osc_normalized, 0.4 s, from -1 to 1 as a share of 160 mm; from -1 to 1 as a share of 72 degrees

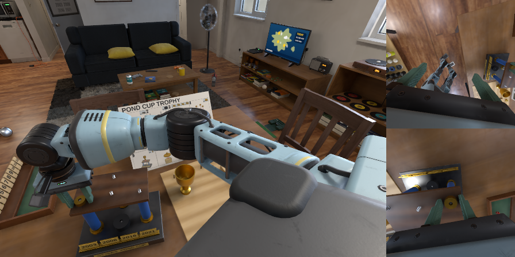R 557 -58 942, 0 -1 -100, 47 89 -1, 39. L 298 261 1200, 0 1 -100, 64 -77 -1, 110. Base. Head -46 37. Camera 123 -62 1415, 56 -57 -60, -72 -70 0

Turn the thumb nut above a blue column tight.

[0.003, 0.001, 0.001, 0.003, 0.005, 0.401, 0.68, 0.000, 0.000, 0.000, 0.000, 0.000, 0.000, -1.00, 0.000, 0.000, 0.000, 0.000, 0.000]
